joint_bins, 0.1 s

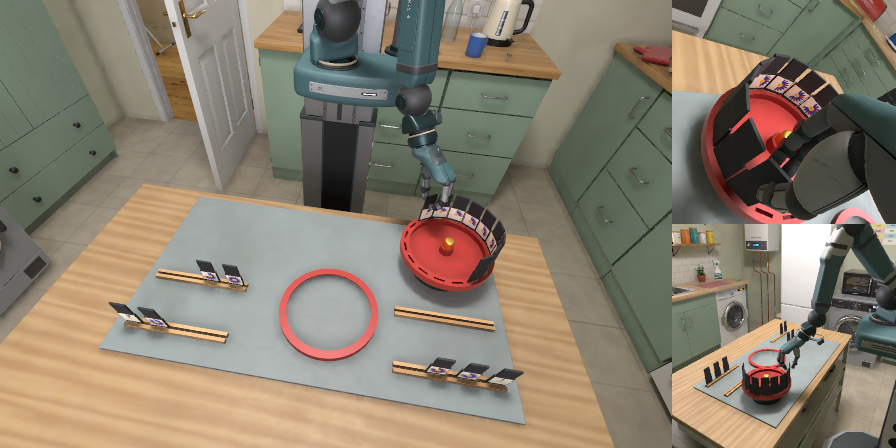R joints -41 33 137 -27 0, 375 290 959, 0 0 -100, 76 65 0, 17, tips 15 31 124, 21 63 125, 4 63 126. Torso joints 764. Base. Camera 1002 129 1479, -69 -7 -72, -15 99 5

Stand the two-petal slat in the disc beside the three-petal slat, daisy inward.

128 122 130 133 128 46 128 128 128 128 128 128 128 128 128 128 128 128 128
